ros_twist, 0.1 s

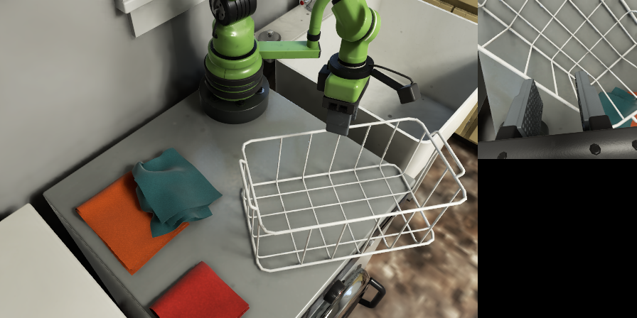R 281 191 217, 15 3 -99, 87 -48 12, 38. Camera 787 1 752, -62 1 -79, 2 100 0

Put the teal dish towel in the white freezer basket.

twist: {linear: {x: -0.050, y: -0.011, z: -0.025}, angular: {x: -0.13, y: 0.22, z: 1.14}}
gripper: {position: 0.038}
